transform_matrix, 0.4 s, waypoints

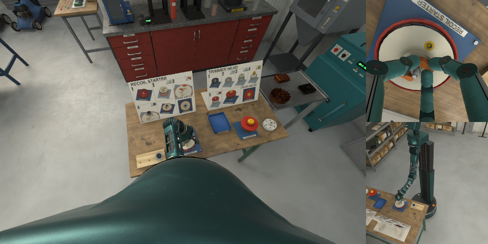R 470 27 74, 0 0 -100, -36 93 0, 13, tips 0 -20 152, 10 6 152, -10 6 152. Base. Camera 98 6 918, 52 4 -86, 9 -100 0
matrix: -0.932 -0.363 -0.002 0.470 -0.363 0.932 -0.003 0.027 0.003 -0.002 -1.000 0.074; gripper: 0.013; thumb: 0.000 -0.020 0.152; index: 0.010 0.006 0.152; middle: -0.010 0.006 0.152
base: 0.000 0.000 0.000

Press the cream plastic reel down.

matrix: -0.910 -0.415 -0.002 0.470 -0.415 0.910 0.002 0.027 0.000 0.003 -1.000 0.070; gripper: 0.000; thumb: 0.000 -0.013 0.148; index: -0.001 0.001 0.146; middle: 0.000 0.002 0.146
